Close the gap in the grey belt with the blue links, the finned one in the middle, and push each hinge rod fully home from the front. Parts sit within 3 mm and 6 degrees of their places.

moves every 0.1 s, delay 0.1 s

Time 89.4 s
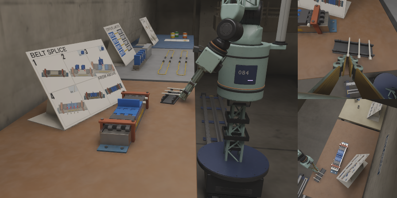C519 R541601558452586518535500594008e596415573

R499481498
R497471488500499500500
R493469476500498500500
R490479462501497500500
R487492451501495500500
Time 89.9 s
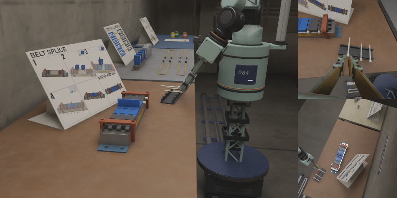C519 R539589552452586517533500594008e599408579

R485500446500495501500
R485500446499494501500
R485499446498494502500
R484499445497493502500
R485500445497493501500
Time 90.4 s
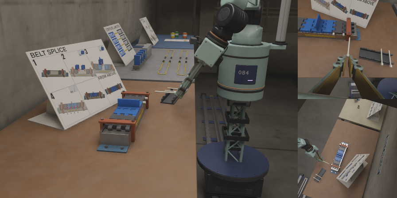C519 R532588524451586515525498597008e599415572

R484500446497493501500
R483505451498494501500
R481511459498495502500
R483515475
R487515489
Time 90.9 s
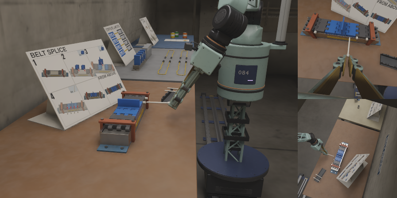C519 R524591499451586511517498599008e596428563

R493510498
R497504500
hold
hold
R498500501
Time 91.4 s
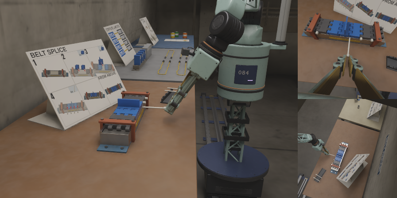C519 R521594498449586508516500599008e594431561

R496500501500501499500
R494500501
R493500501
R491500502
R489500502499500501500
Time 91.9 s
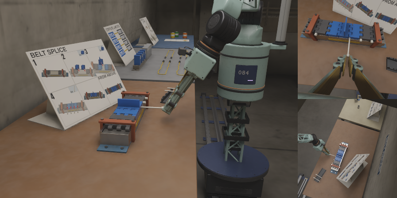C519 R518594499450586509517500599008e593432562

R487500502
R485500502
R484500502
R484500502
R484500502
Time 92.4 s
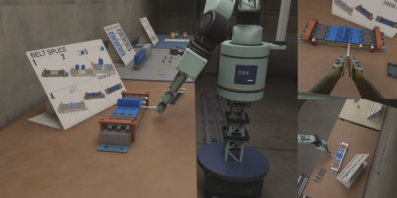C519 R511594500450586508517501599008e589433563

R484500503
R484501502
R485500502
R486500502
R488499502
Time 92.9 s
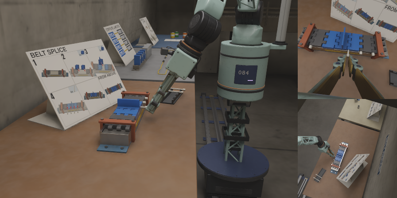C519 R503594501450586508517500599008e584435565

R491499501
R493500501
hold
R499500500
hold
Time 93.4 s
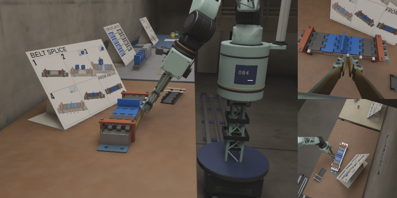C519 R499594502450586508517501599008e581435566

hold
R500500500500500500512
hold
hold
hold
hold
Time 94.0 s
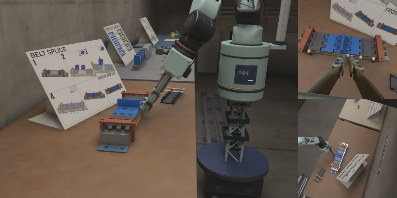C519 R499594502449586508517501599019e581435566

hold
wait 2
R505492499
R511484501
R521481511500501499500
R527485524500502499503
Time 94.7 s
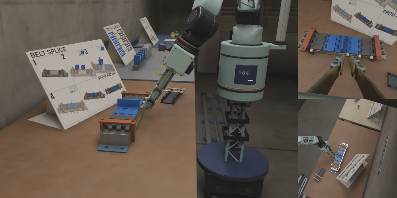C519 R502590502449586507517501599021e583432566

R530492536501503499500
R532498543501504498505
R532503546501505497500
R532503547501505497500
R532502546501504497500
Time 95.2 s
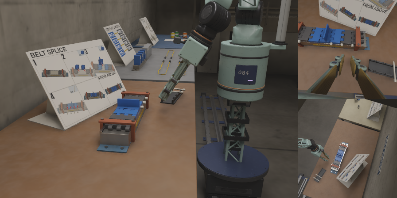C519 R519587522451587509521502598026e590418574

R531503546502505497500
R531503546502505497500
R532503547502505497504
R532502547502505497500
R531503546502505497506
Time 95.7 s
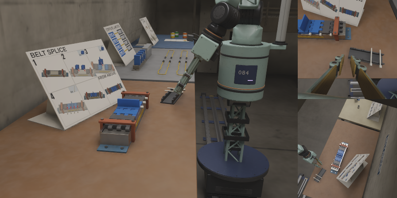C519 R536588546454588511527503596026e596408580

R529503544502505497500
R527503542502505497500
R521502533
R514502522502503498500
R507502512
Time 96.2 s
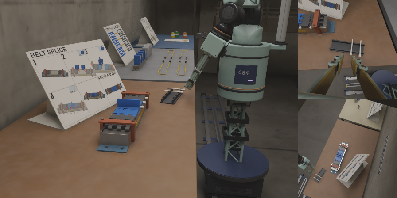C519 R549589565456589513532502595032e601401585

hold
hold
R500501500
R500501500
R498506501
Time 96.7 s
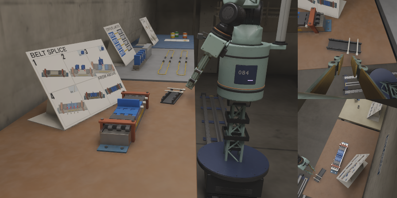C519 R550589567458589515534500594032e601401585

R494513502
R490520503
R489523504
R491520504500500500500
R493514502
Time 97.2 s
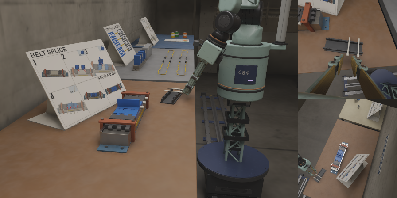C519 R546598569458589516534499594032e595407581

R497506501
hold
R500499500
hold
hold
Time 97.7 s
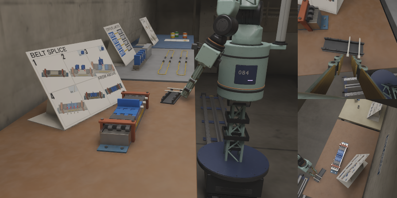C519 R545601569458589516534500594032e593410580

hold
R500500500500500500468
hold
hold
hold
hold
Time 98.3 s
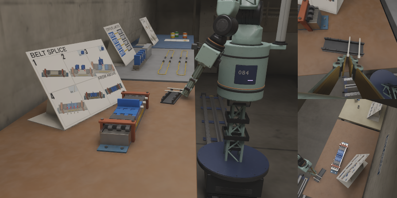C519 R545601569458589516534500594009e593410580

hold
R500495500
R500486500
R498476493
R495469483500499500500
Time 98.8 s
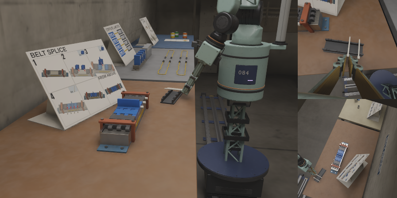C519 R545597569458589515534500594008e594408581

R492474469501498500500
R489486456501498500500
R486497447500497501500
R485500445500496501500
R485499445498495501500
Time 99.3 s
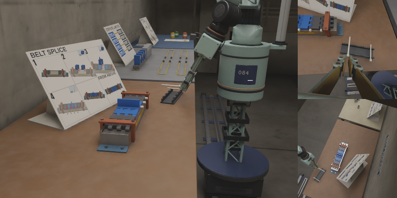C519 R540588549458590516531498595008e597405583

R485499445498495501500
R485500446498495501500
R485500445498495502500
R485500445497495502500
R485500446497495502500
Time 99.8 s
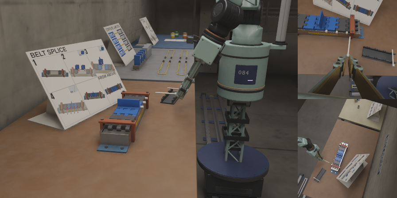C519 R532588520458590513524497597008e597415573

R484500447498495501500
R484500446498495501500
R483504448498496502500
R482509454497496502500
R482513466497496502500
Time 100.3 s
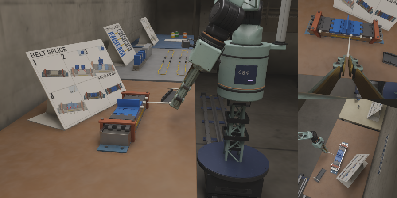C519 R525588493457590510518498598008e595428563

R485516483
R490513494
R495507499
hold
hold
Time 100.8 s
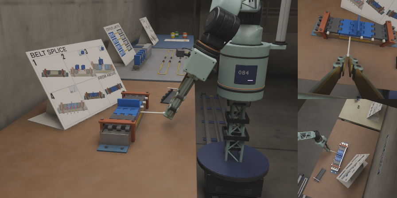C519 R519594486456589507515500599008e592437559

R499501501
hold
hold
hold
R499500501
hold
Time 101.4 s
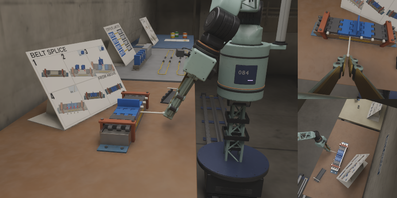C519 R519594486456589506515500599008e592437559

hold
hold
R498500500500501500500
R496500500500501499500
R495500500500501499500
R493500501
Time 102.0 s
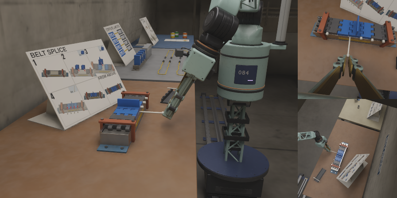C519 R518594486456590507516500599008e591438559

R492500501
R490500502
R487500502
R485500502
R484500502
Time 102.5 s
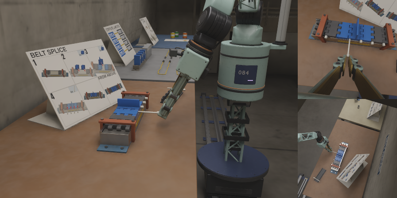C519 R513594487457590507516500599008e588439560

R484499502
R483500503
R484500503
R484500502
R484500502
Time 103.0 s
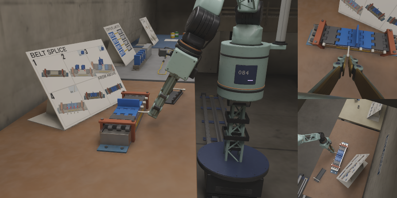C519 R505594488457590507516500599008e583440561

R485501502
R488500502
R491499501
R493500501
R496501501500500501500
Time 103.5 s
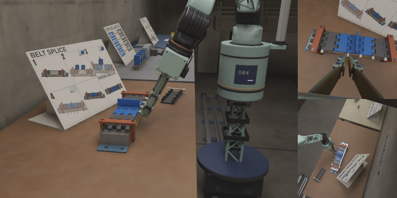C519 R498594489457590507516500599008e579442562

hold
hold
hold
R499499500500500499512
hold
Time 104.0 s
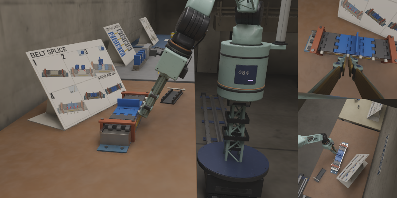C519 R497594489456590507516500599008e579442562

R499500500
hold
hold
hold
hold
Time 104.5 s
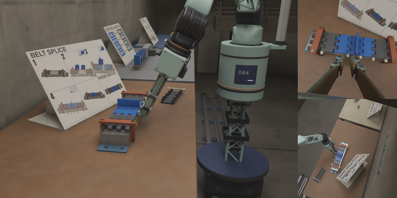C519 R497594489457590507516500599021e578443563

hold
R501499500
hold
R501499499
hold
hold
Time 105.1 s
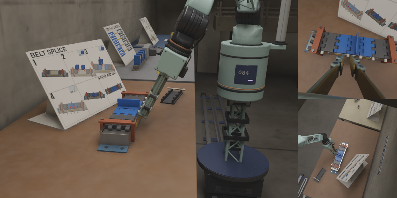C519 R497593489457590507516500599021e578442563

hold
R504492500
R509484502
R518480512500501500500
R524484525500502500503
R527491537500502499500
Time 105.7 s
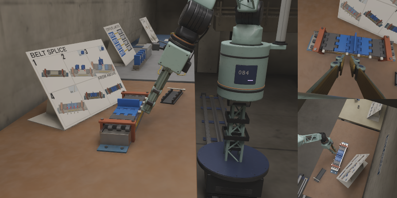C519 R501588491457590507516500599021e581436565

R528497545501503498500
R527501548501504498500
R527502548501504498500
R527501548502504498500
R527502548502504497503
